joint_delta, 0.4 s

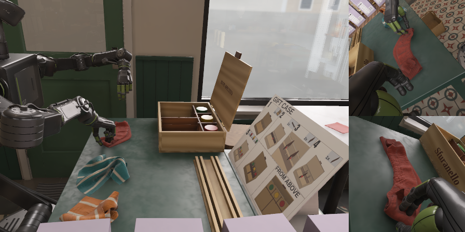R joints 89 46 -103 129 51 -49 51, 395 -51 821, 4 5 -100, 68 73 7, 17, tips 15 30 124, 24 63 126, 6 62 125, -10 41 66, -21 39 60. L joints 72 66 -61 96 115 -84 -57, 434 288 905, 0 1 -100, -6 100 1, 34, tips 15 -23 124, 24 -72 126, 6 -72 125, -10 -40 66, -21 -39 60. Torso joints 311. Base. Camera 590 -1037 1347, 9 92 -38, 100 -8 4

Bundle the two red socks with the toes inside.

R499492500491503499499487t500504500i500491500m500492500r499500500l500500500 L500500500500500500500501t500500500i500500500m500500500r500500500l501500500 B500500500
